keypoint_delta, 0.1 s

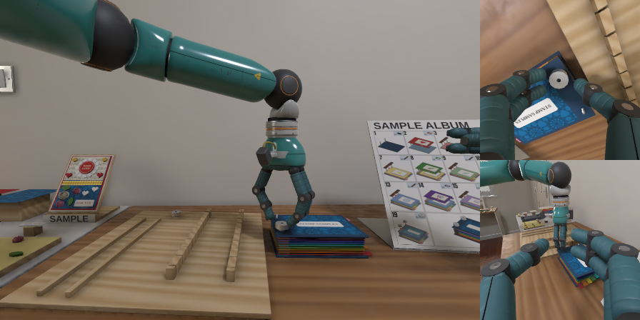R 322 -2 334, -92 0 39, 39 0 92, 26, tips 0 -22 145, 12 21 147, -12 21 146. L 79 139 442, 1 100 0, -80 1 60, 33, tips 0 26 146, 12 -25 147, -12 -24 147. Base. Head 36 4. Camera 212, 0 8 100, 100 0 0

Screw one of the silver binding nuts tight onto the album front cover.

R500500500498500497501500505t500500500i500500500m500500500 L500503499487500483513500517t500500500i500500500m500500500 B500500500
